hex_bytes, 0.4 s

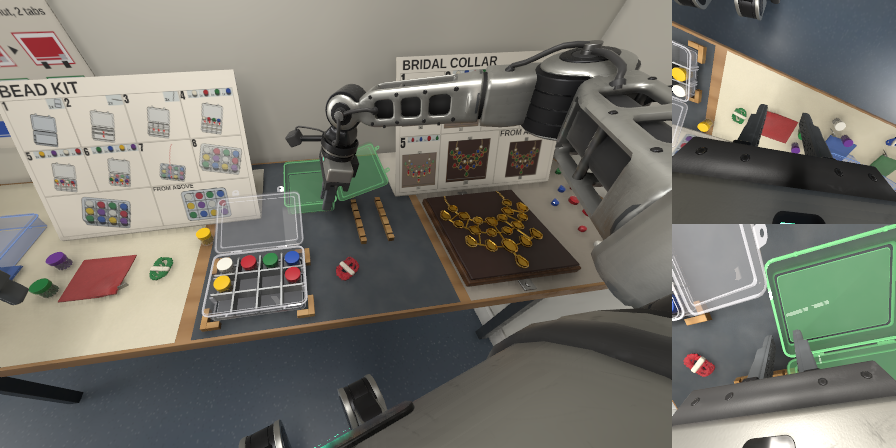R -22 389 415, -20 98 -3, -14 0 99, 26. L -408 274 124, 1 100 0, -95 0 -32, 46. Base. Head -23 49. Camera 429, 0 75 66, 100 0 0

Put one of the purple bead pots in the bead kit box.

7A277569583A7E05B7C3D44197B9A77F87F94E195E800800800800800
